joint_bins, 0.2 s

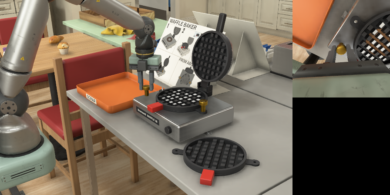R joints 18 19 10 105 -4 56 -46, 511 -81 114, 0 0 -100, 64 -77 0, 28. Torso joints 368. Camera -157 -1135 607, 49 78 -40, 83 -55 -4

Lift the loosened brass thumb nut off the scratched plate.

128 129 128 130 128 125 129 1 128
